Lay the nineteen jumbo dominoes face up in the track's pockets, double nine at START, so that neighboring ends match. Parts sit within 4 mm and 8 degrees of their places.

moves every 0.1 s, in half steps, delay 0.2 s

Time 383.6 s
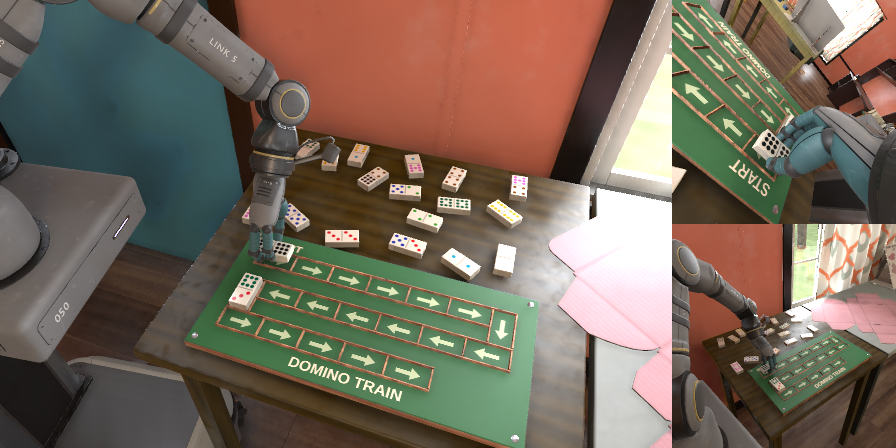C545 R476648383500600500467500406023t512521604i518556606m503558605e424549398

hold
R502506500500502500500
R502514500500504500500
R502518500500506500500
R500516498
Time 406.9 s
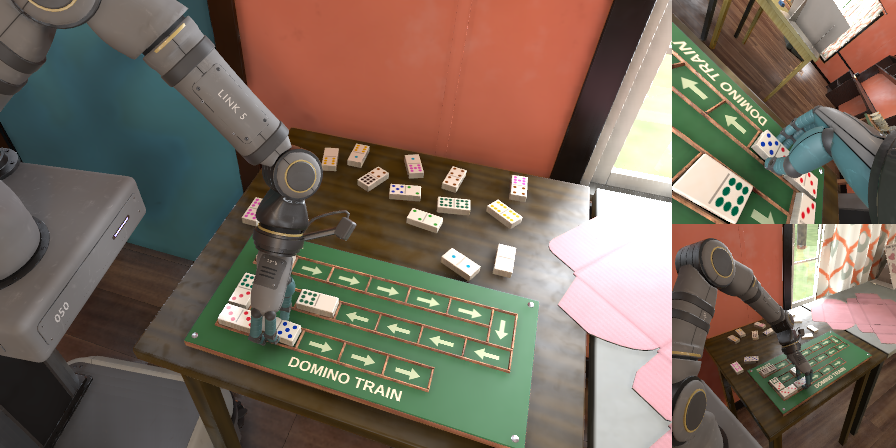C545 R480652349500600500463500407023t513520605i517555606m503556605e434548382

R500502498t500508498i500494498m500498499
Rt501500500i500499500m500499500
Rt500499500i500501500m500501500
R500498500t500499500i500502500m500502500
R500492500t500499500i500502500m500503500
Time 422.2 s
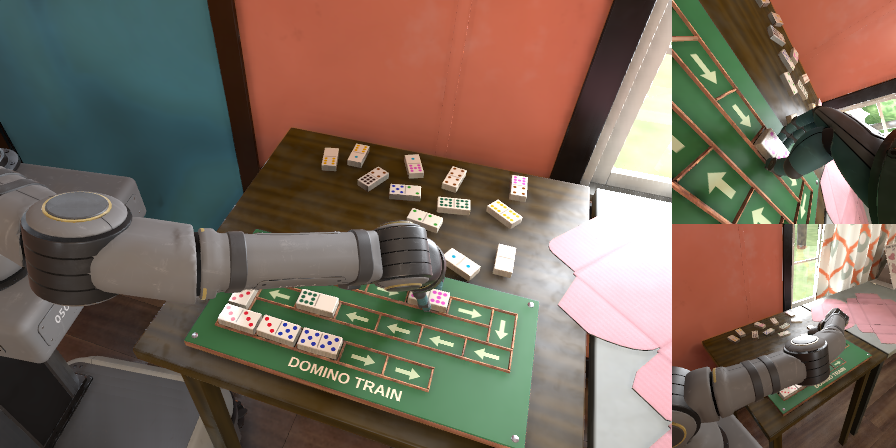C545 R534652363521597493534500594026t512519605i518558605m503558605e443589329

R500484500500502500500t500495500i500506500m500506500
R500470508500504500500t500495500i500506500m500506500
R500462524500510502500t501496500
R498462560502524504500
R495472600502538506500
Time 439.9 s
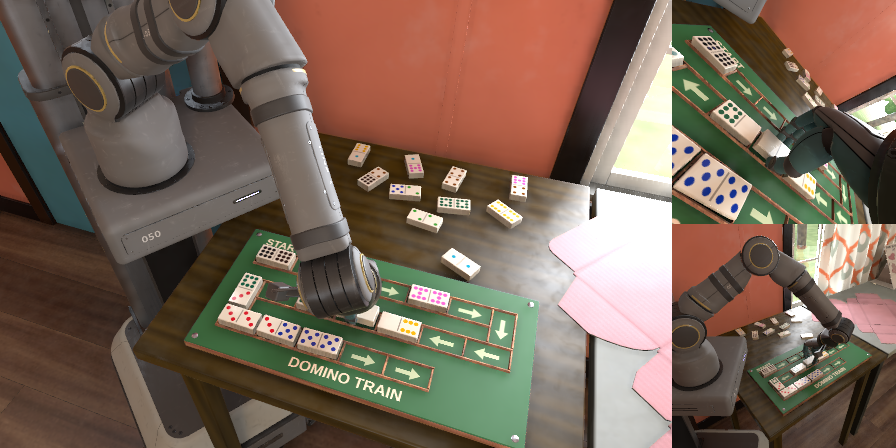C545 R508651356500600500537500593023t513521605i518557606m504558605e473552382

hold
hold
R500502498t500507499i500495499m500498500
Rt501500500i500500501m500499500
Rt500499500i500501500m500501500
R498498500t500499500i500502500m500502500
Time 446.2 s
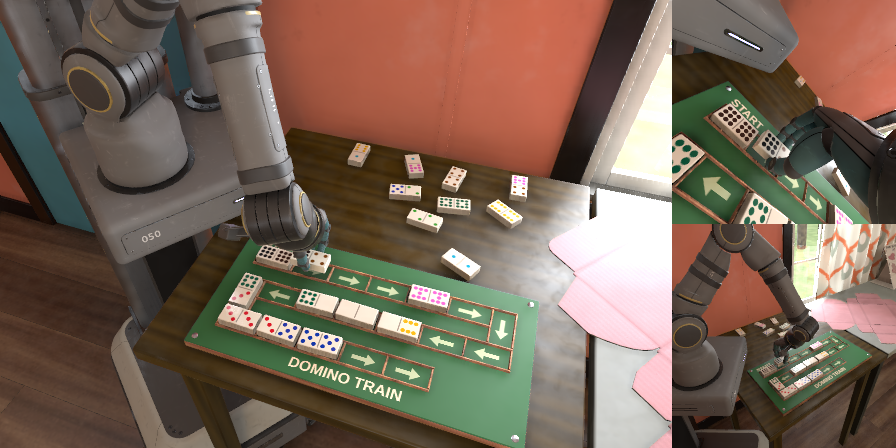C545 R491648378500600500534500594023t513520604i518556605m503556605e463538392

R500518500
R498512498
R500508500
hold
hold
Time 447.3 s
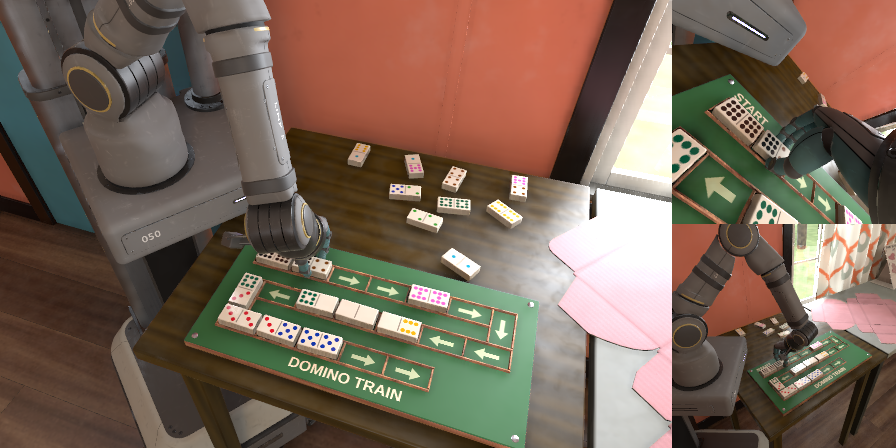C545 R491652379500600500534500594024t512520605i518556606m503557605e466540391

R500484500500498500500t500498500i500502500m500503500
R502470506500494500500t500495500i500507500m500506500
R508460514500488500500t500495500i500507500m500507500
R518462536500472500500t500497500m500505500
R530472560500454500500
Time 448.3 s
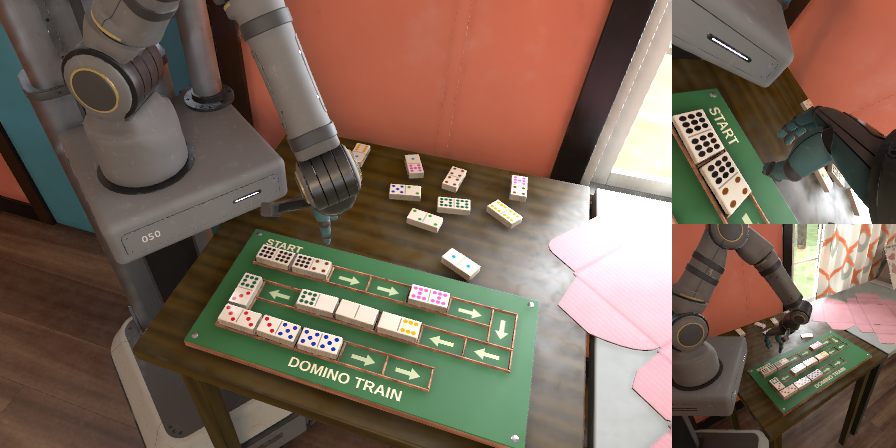C545 R498645393500600500498500600039t512514605i518565606m503565606e465537399

R533500632502420500500
R531500636502420500500
R527498638502420500500
R521502640500420500500
R517508636500426498500e521548590
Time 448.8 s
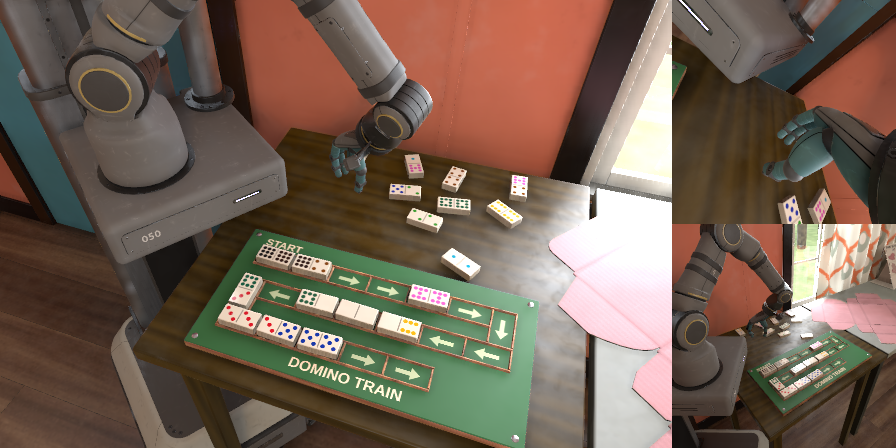C545 R507645422500600500440500580039t512514605i518565606m503565606e472542412

R511520612500440498500e515552594
R507526584502456500500e507550586
R502526546502474500500e504538556
R502518520e502524532
R500510504
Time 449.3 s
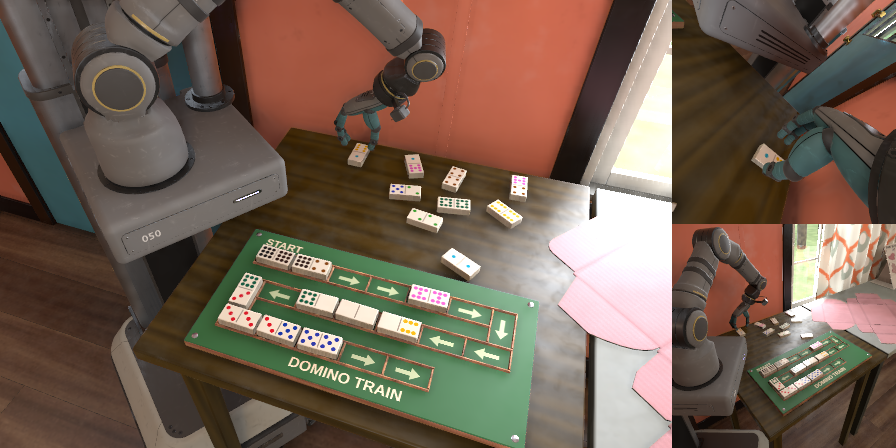C545 R511648449500600500408500539039t512514605i518565606m503565606e476552431

hold
hold
hold
hold
hold
R500498496
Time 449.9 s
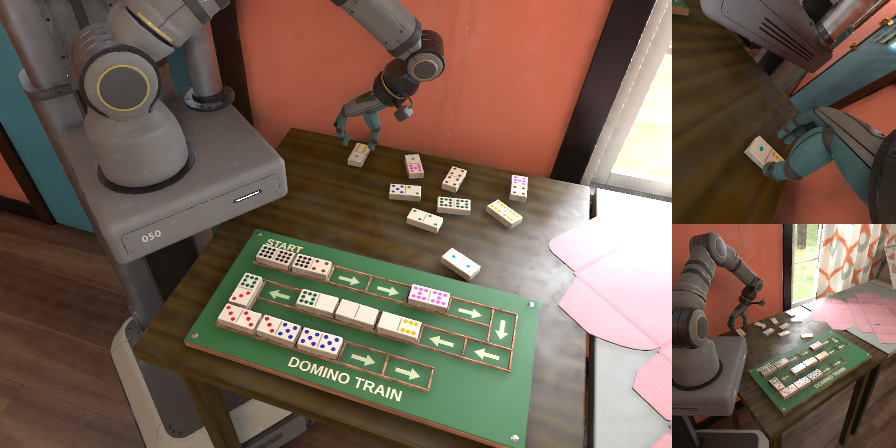C545 R511650452500600500406500534039t512514605i518565606m503565606e476555435

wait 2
R502512498
R502526500500502500500t501505500i500496500m500497500
R502532500t501507500i500494500m500494500
R500526500i500494500
R498514498t500506500i500493500m500494500
R498506498t500505500i500493500m500494500
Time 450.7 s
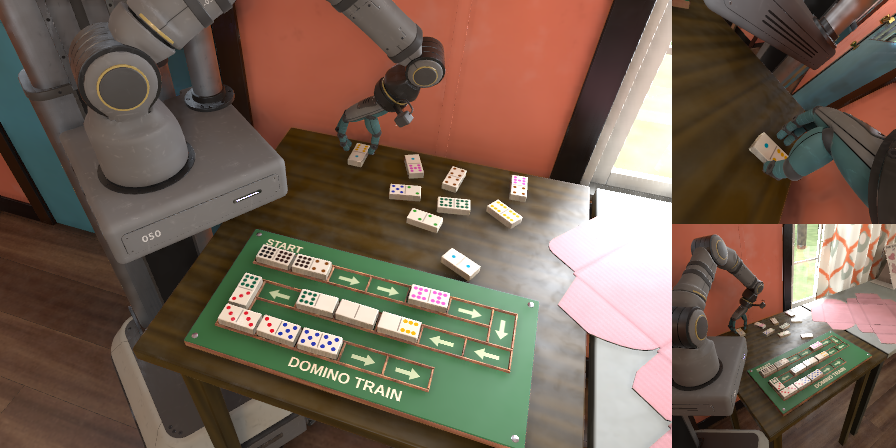C545 R511654452500600500406500535033t513517605i518562606m503563606e478557435

Rt499500500i500498500m500494500
Rt500503499i500496499m500499499
Rt501509498i499494498m500498499
Rt501516496i499491497m501498498
R500490498t501516496m501496499
R500478498i500490498
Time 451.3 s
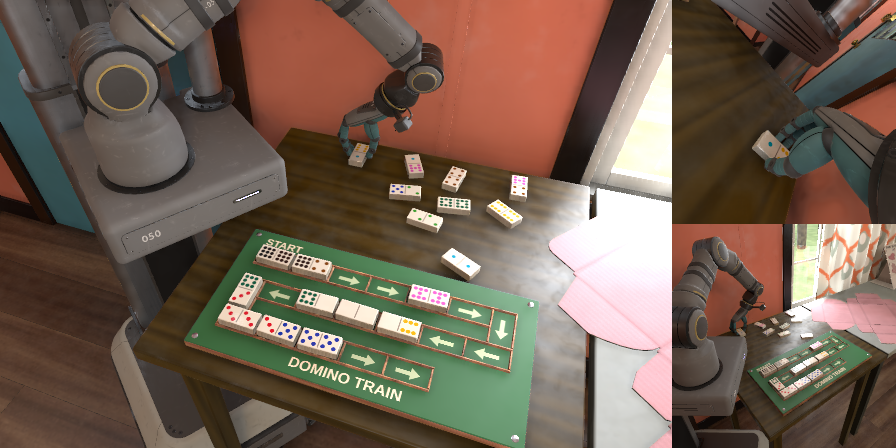C545 R511656452500600500406500535025t513520605i518557606m503557605e478558435

R500456496500504500500i500490497
R500444492500508500500m500495498
R506444480500522500500
R510458466500538500500
R518476448500558500500
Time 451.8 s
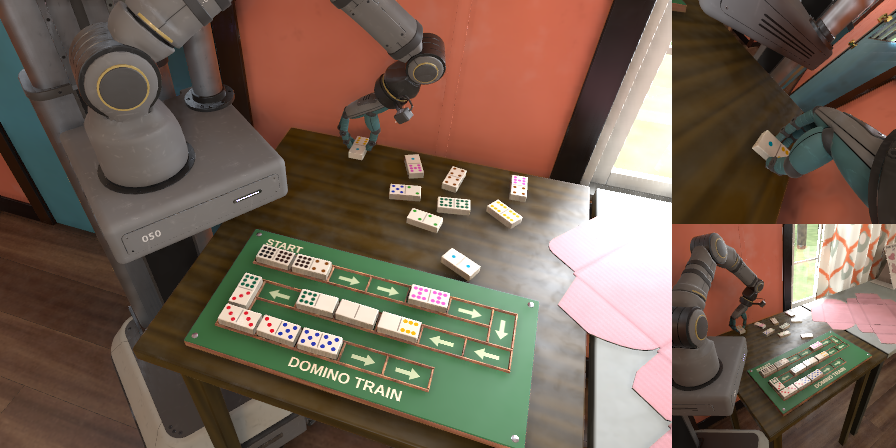C545 R511650452500600500407500537023t512521604i518556605m504558606e476555434

R520490438500572500500
R525498430500582500500
R525498428500584500500
R525498426500584500500
R523498428500584500500
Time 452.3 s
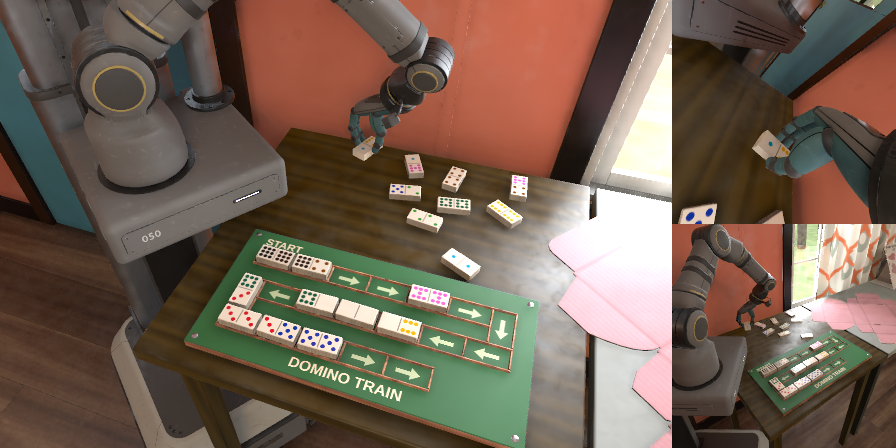C545 R515645442500600500431500573023t512521605i518556605m504557605e475548426

R525498428500584500500
R525500428500584500500
R525498428500584500500t503515496
R525498428500584498500
R525498428500584498500
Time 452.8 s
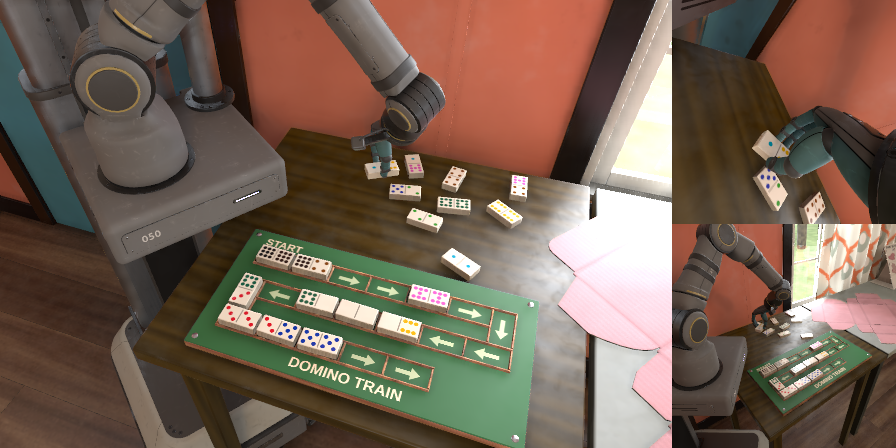C545 R521645426500600500489500599023t512521605i518556605m504557605e473544418

R523500430500584498500
R523500430500584500500
R523498430500584500500
R525498428500584500500e488490496
R525498428500584500500
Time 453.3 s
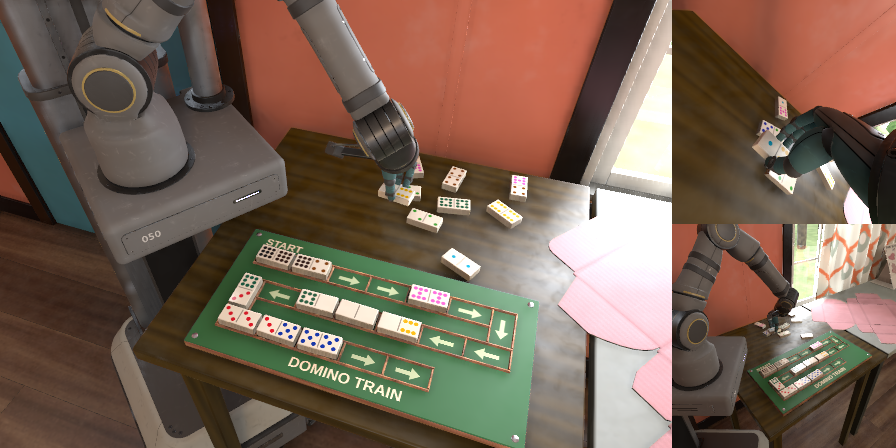C545 R526645410500600500552500585023t514521605i518556605m504557605e470540412

R525498428500584500500
R523498430500584500500
R523498428500584498500
R523498430500584498500
R525498428498584500500e506504510
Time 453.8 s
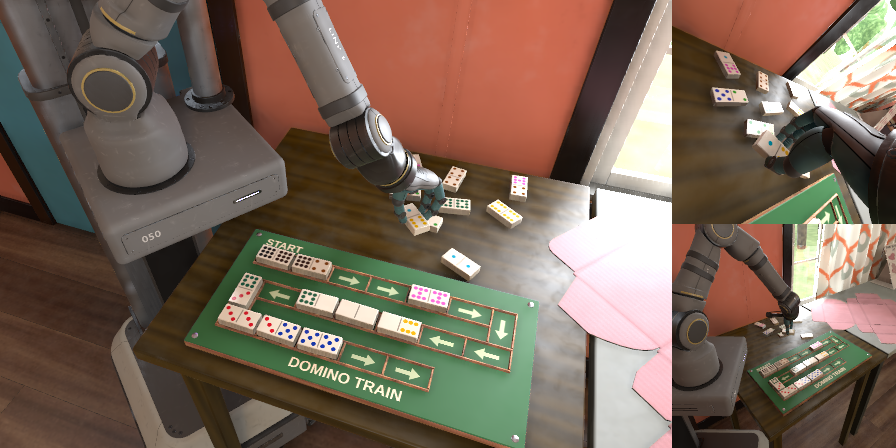C545 R532645395500600500593500536023t514521605i518556605m504557605e467538411

R525498430498584500500e510508514
R527498430498584500500e514512510
R525498430500584500500e516514496
R527498428500584500500e516514478
R527496428498584498500t500515496e520518468
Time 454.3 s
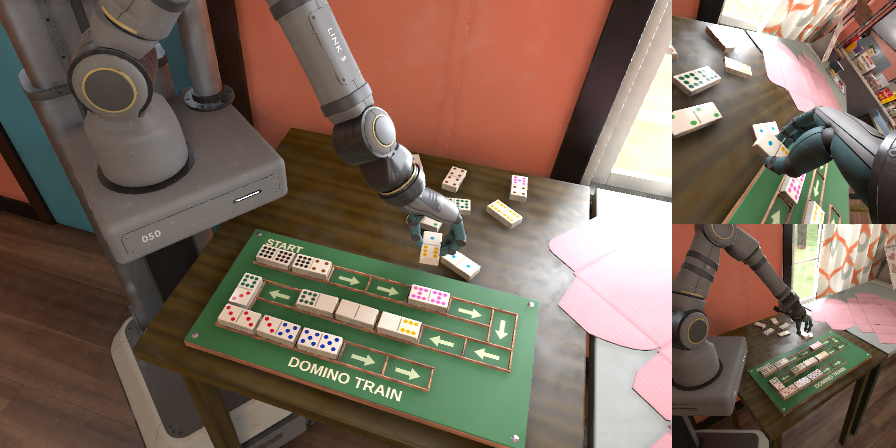C545 R537645379500600500596500472023t514521605i518556605m504557605e468539412

R527498428498584500500e526526468
R527498428498584500500
R525498428500584500500
R523500430500584500500
R523498430500584500500
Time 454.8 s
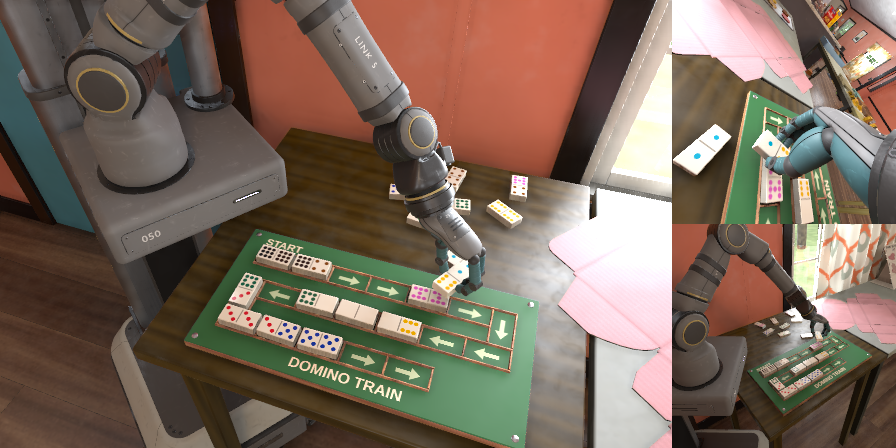C545 R543645363500600500559500420023t513521605i518556605m504557605e473543406

R525500430500582500500
R523502430498580500500
R522504434498576500500
R516510446498562500500
R512514462500546498500
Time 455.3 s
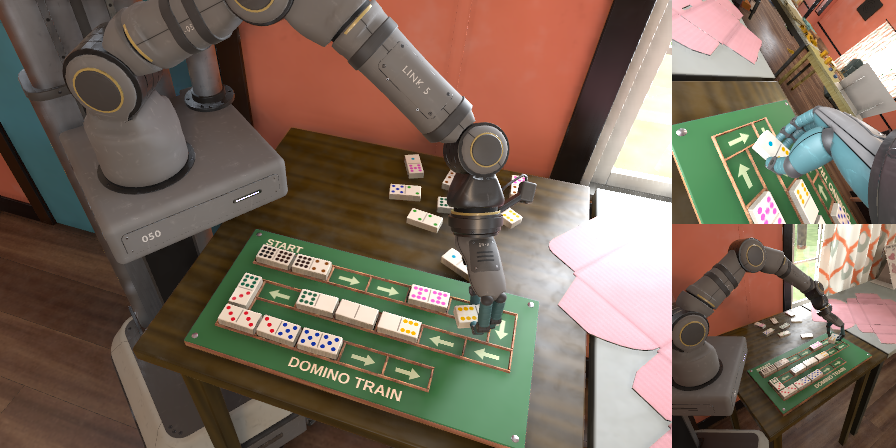C545 R548645348500600501499501400023t513521605i518556605m504557605e483558400

R506512478500526498500
R504508490
hold
hold
hold
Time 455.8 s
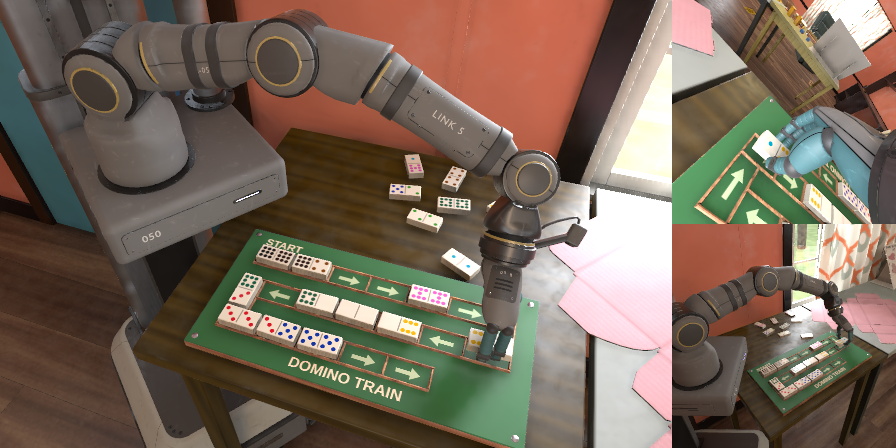C545 R551648340500600500467500406023t513521605i518556605m504557605e488575394

hold
hold
R498498500
hold
hold
R498500500
Rt502515496
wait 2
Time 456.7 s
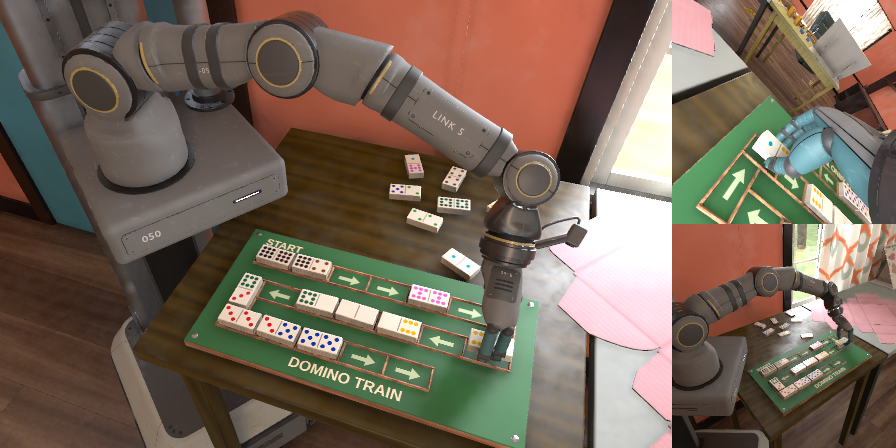C545 R551648340500600500467500406023t513521605i518556605m504557605e488575394

R498508498500502500500
R498516498500504500500
R498520498
R498516498
R498510500
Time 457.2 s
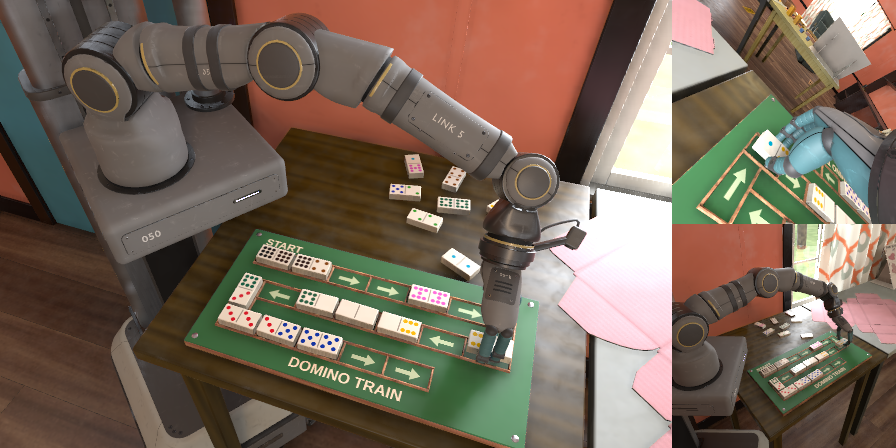C545 R551649340500600500466500406023t513521605i518556605m504557605e488576394

R498508500
hold
hold
hold
R498500498t501511497i500493498m500497499
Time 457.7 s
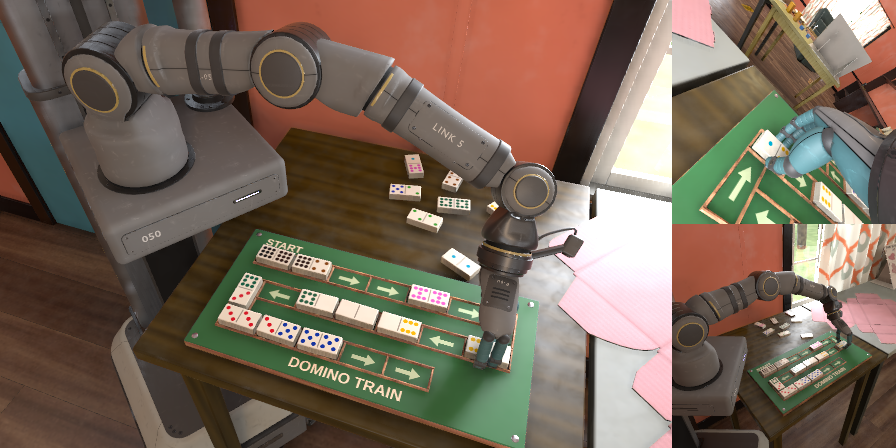C545 R551652340500600500465500406023t513521605i518556605m504557605e489579393

Rt500504500i500498500m500499500
Rt500499500i500501500m500501500
Rt500499500i500501500m500501500
R498492500t500498500i500502500m500502500
R498484500t500498500i500502500m500503500
R500470508500496500500t500495500i500506500m500506500
R500460522500490500500t500494500i500506500
R502462558500474500500t500496500m500504500
R503470596500458500500
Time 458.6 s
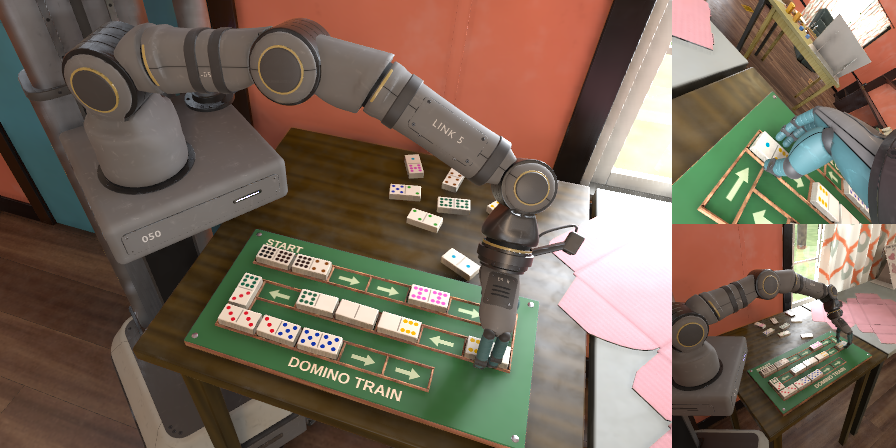C545 R551650340500600500466500406031t513517605i518560606m504561605e488577394

R505484632500442500500i499501500
R505492652500434500500
R503498664500428500500
R503500668500426502500
R505500668500426502500e464454556
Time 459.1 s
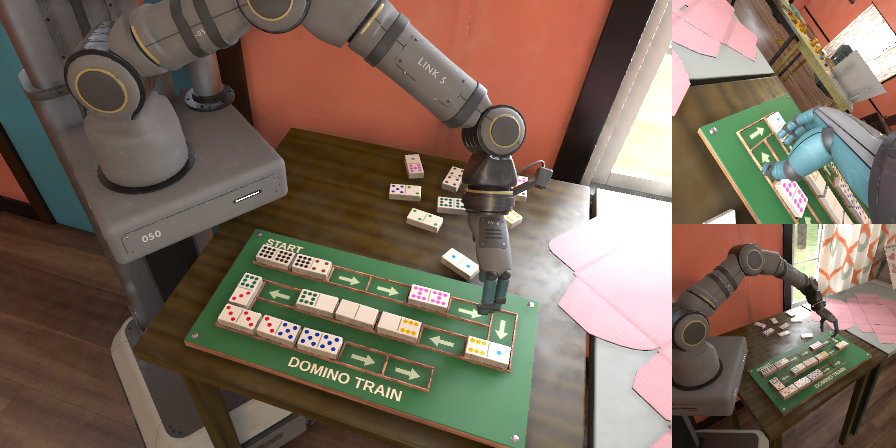C545 R552645362501600500498500400039t513513605i518565606m504565605e484559407

R505500666502426502500e468464548
R507498666502428500500e470472544
R505500666502428500500
R505502662500428500500
R505510652500432500500
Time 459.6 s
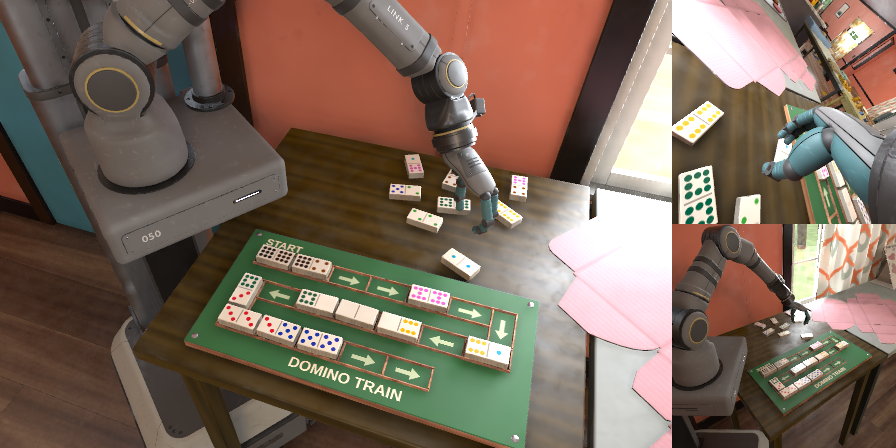C545 R554645399500600500552500415039t513513605i517565606m504565605e476548421

R505518624502444500500
R503526592502460500500
R502524550502476500500
R500520522
hold
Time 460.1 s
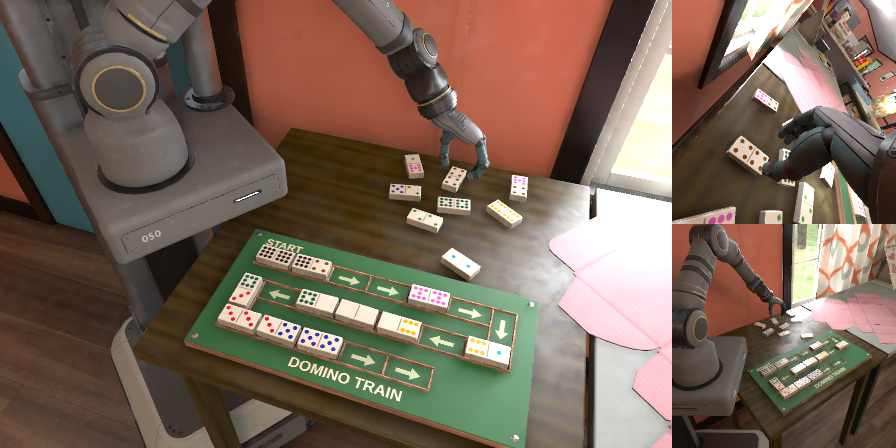C545 R555647430500600500585500448039t513513605i517565606m504565605e474548429

hold
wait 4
R500500496
hold
hold
hold
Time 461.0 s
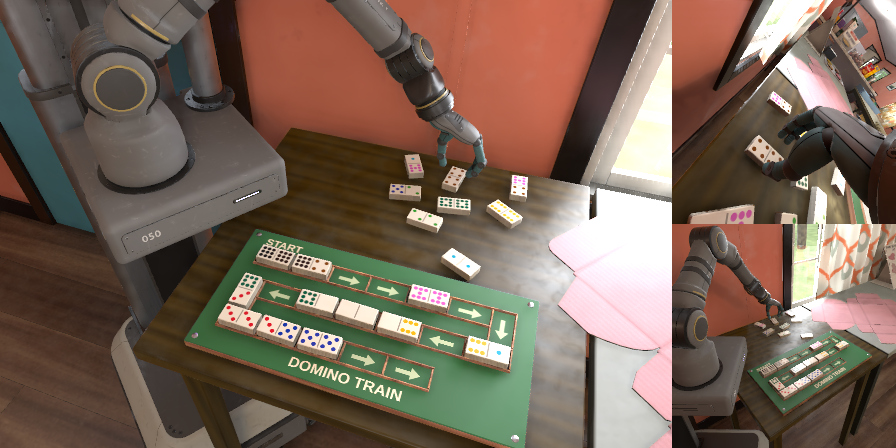C545 R555650433500600500588500452039t513513605i517565606m504565605e474550430

R498514498
R498528498500498500500t500504500i500497500m500497500
R500534498t500506500i500494500m500495500
R500526498m500495500
R500514498t500506500i500494500m500495500
Rt500505500i500494500m500495500
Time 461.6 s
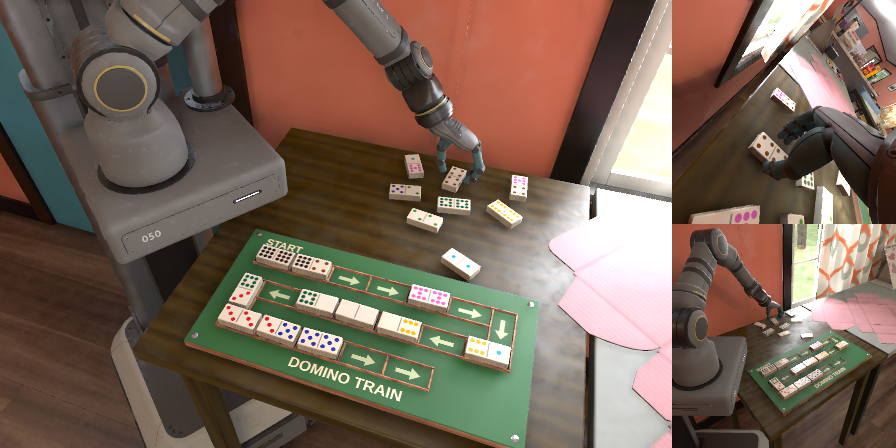C545 R555654433500600500588500452034t513516605i517563606m504563605e476552431

Rt500505500i500494500m500495500
Rt500501500i500498500m500499500
Rt500507498i500496498m500499499
Rt501513497i500493498m500498499
R498490498t501516495i500490497m500496498
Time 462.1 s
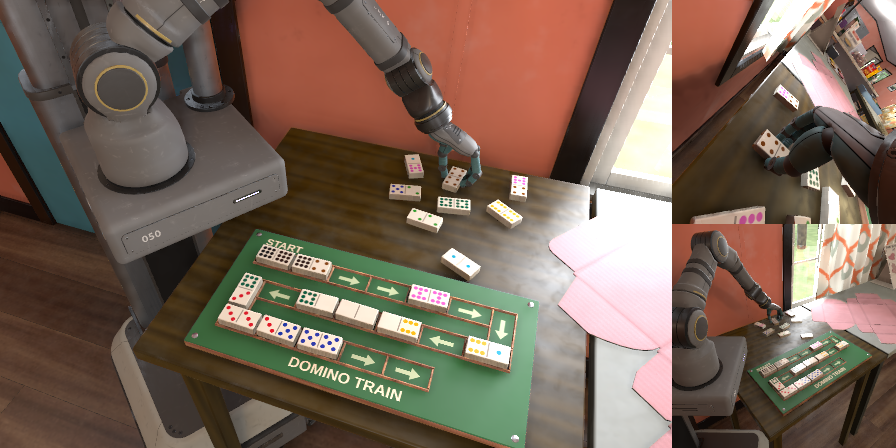C545 R555656433500600500588500452025t513519605i517557606m504558606e476553432

R498476498
R498456496500502500500i500489497m500495498
R492442490500506500500t501514496
R476444470500520500500
R458458448500534500500
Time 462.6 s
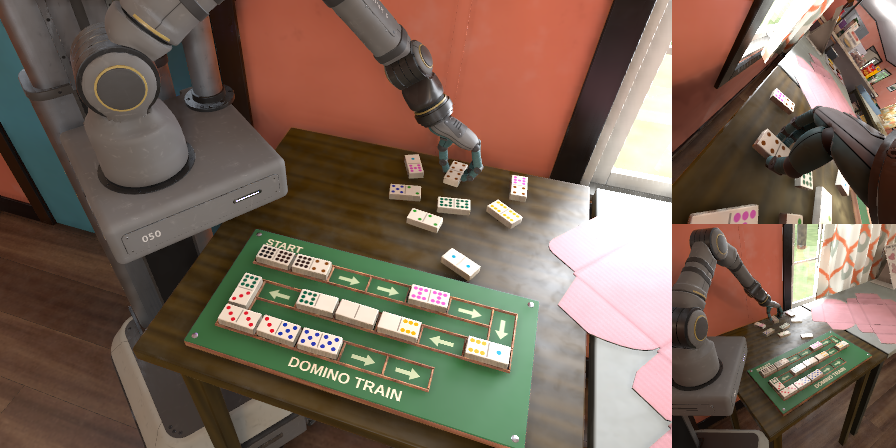C545 R555651433500600500588500452023t513522604i518557606m504558605e475551431

R437476420500552500500
R421490399500566500500
R409496389500574500500
R405500385500576500500
R405500383500576502500
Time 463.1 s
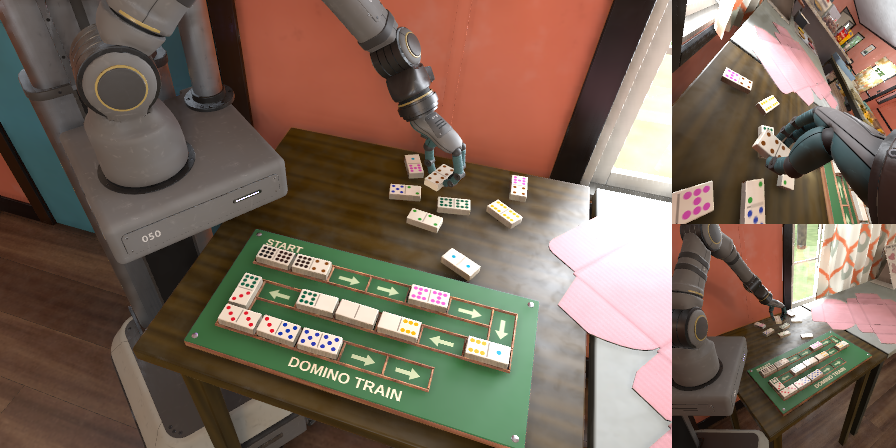C545 R543645418500600500567500426023t513521604i518557606m504558605e469543429

R405500383500578502500
R405500383500578502500
R405500383500578500500
R407502385500576500500
R413506391500572502500
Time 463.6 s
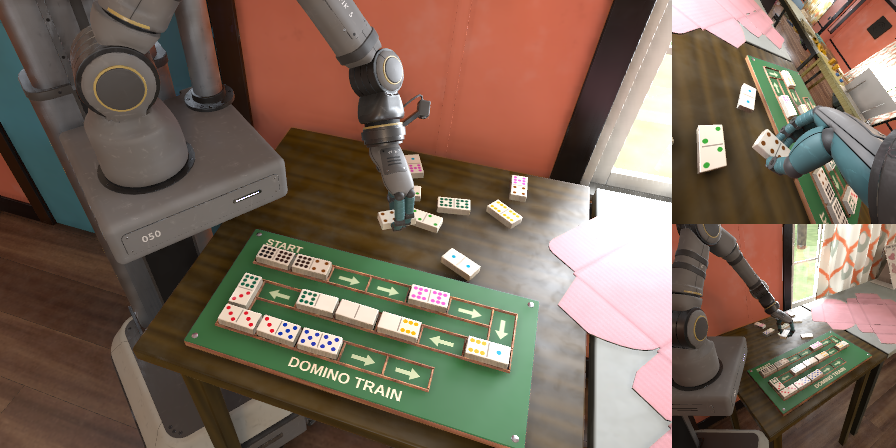C545 R522645393500600500515500401023t513521604i518557606m504558605e465538424

R429512411500558502500t502514497i499489497
R448516436500542502500
R470514462498524500500
R486510482
hold
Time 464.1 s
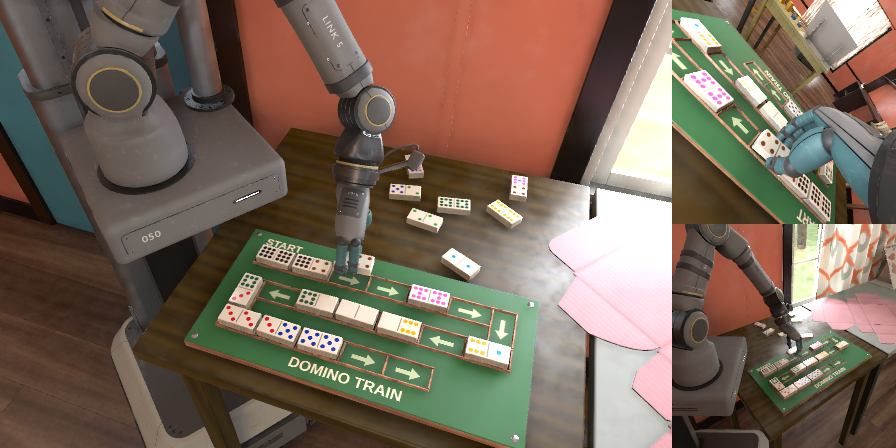C545 R506647374500600501469501405023t513521605i518556605m504557605e466538418

R498502498
hold
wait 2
R498508500500502500500
R498518500500504500500
R498520500
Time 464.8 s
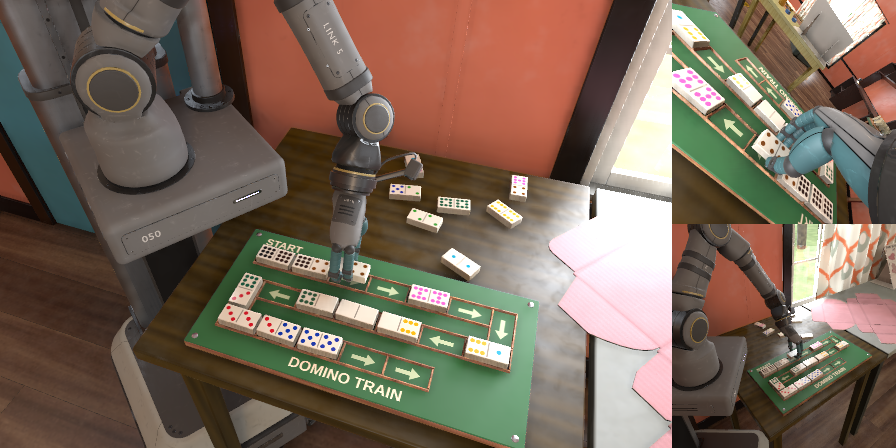C545 R505648373500600500467500406023t513521605i518556605m504557605e467539418

R498516500
R498512498502502500500
R498508498
R500504498
hold
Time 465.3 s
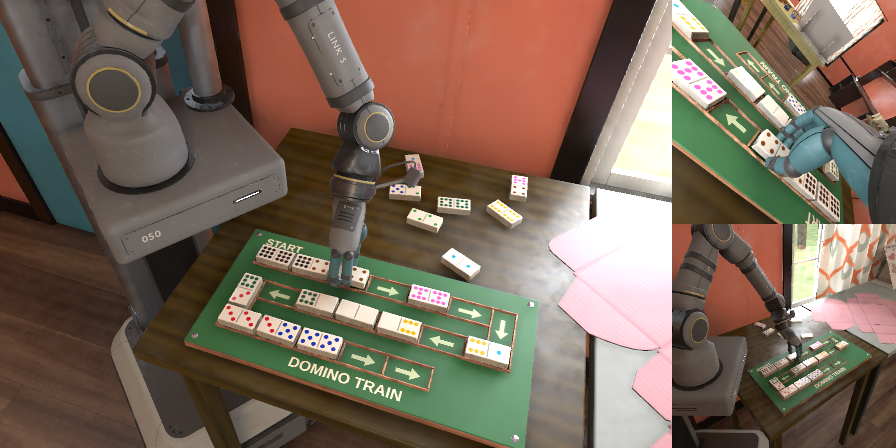C545 R505652373500600500465500406023t513521605i518556605m504557605e470541418

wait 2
R498500498t501508499i499495499m500498500
R498502498t501500500i500499500m500499500
Rt500499500i500501500m500501500
R500498498t500499500i500502500m500502500
R500492498t500498500i500502500m500503500
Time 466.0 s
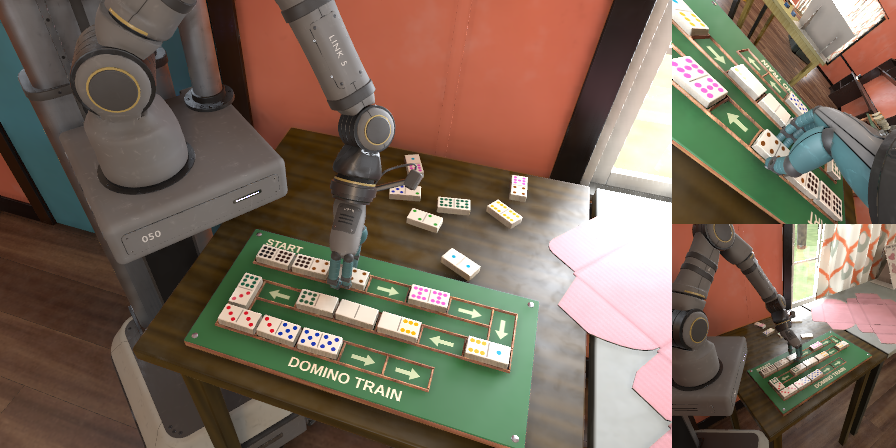C545 R505652373500600500464500407024t513520605i517557606m504558605e471541418

R500484500500498500500t500498500i500503500m500503500
R506470504500494500500t500494500i500507500m500507500
R518460512500488500500m500505500
R548462532500470500500
R578472553500452500500
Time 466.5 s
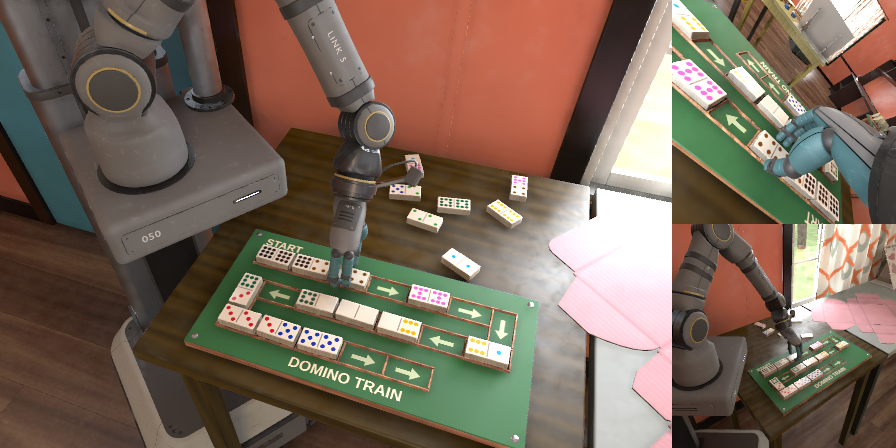C545 R505650373500600500466500406032t513517605i518561606m504562605e469540418

R609486575500434500500
R627494587500422500500
R637498595500416498500
R639498597500414498500
R639498597500414498500
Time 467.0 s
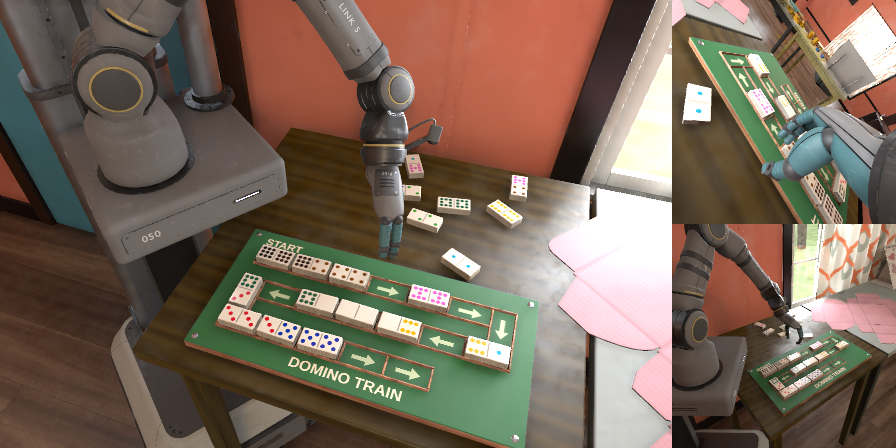C545 R523645385499600500502500400040t513513605i518566606m504565605e468540421

R641500597502412500500
R641500595502412498500
R641500595502412498500
R637502593500416498500
R629508587500420498500
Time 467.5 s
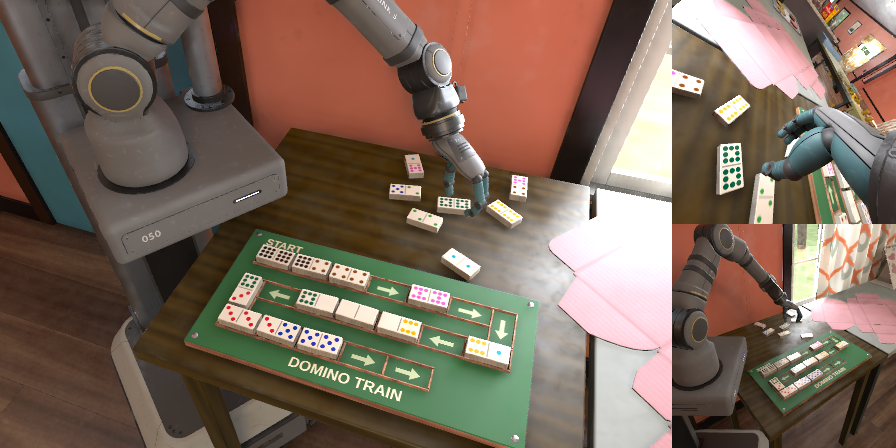C545 R554645407499600500563501423040t513513605i518566606m504565605e475548423

R607518571502434498500
R580526549502452498500
R546526526502472498500
R520520510
R504510502502496498500
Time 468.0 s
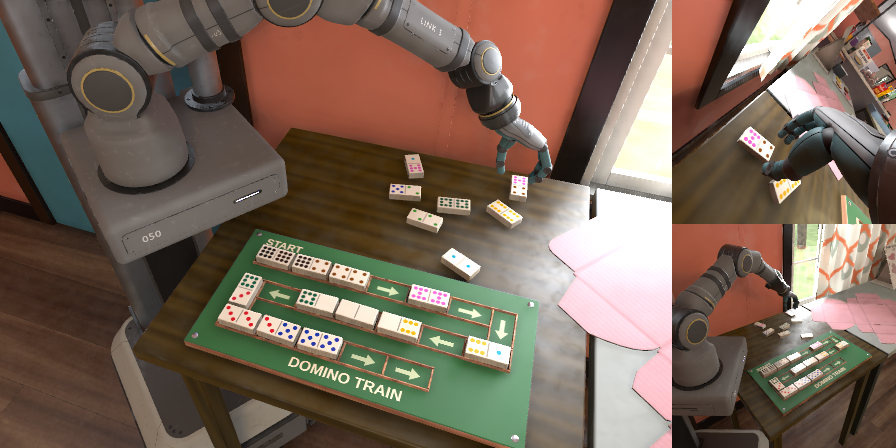C545 R581647425499600499595501468040t513513605i518566606m504565605e486564417

R500504498
hold
hold
hold
R498514498
